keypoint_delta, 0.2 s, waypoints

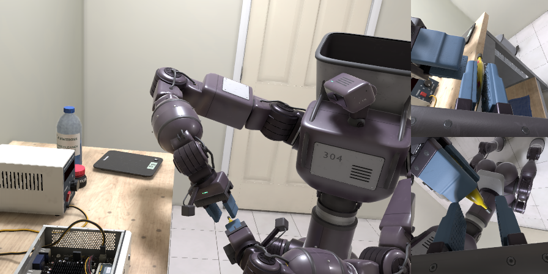R 104 513 883, 58 81 1, -76 54 35, 39. L 132 539 852, -25 1 97, 50 86 12, 10. Camera 1516, 4 34 94, 99 -10 0

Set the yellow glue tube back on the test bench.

R517507494486511555478509493 L501500499497497500501504501
